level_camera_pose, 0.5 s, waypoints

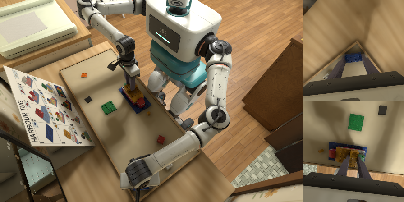R -92 730 563, 0 100 0, -58 0 81, 31. L -22 784 94, 1 100 0, -100 1 -10, 63. Base. Camera 816, 2 84 54, 100 -2 0
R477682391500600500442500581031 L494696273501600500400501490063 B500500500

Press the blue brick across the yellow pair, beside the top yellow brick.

R477686391500600500442500582000 L494696273501600500400501490053
